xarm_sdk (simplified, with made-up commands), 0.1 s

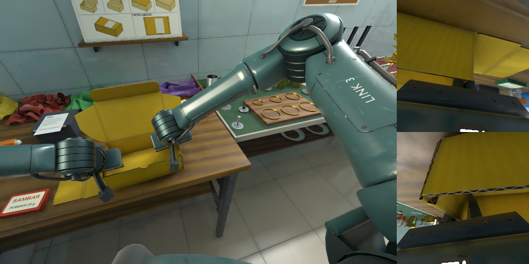R 538 -84 32, 57 -11 -81, -2 99 -14, 25. L 507 123 27, 58 1 -82, -1 100 0, 2. Base. Camera 109 -28 439, 72 -25 -64, -33 -95 0
right.set_servo_cartesian([537.8, -84.0, 31.8, -169.9, 34.2, -173.0])
right.set_gripper_position(191)
left.set_servo_cartesian([507.5, 122.7, 27.4, 180.0, 35.2, -179.3])
left.set_gripper_position(16)
base.move(0.0, 0.0, 0.0)

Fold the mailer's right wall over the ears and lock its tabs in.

right.set_servo_cartesian([538.7, -90.7, 33.8, -170.7, 34.0, -173.9])
right.set_gripper_position(94)
left.set_servo_cartesian([507.4, 124.7, 26.5, 179.4, 35.0, -179.9])
left.set_gripper_position(0)
base.move(0.1, 0.0, 0.0)
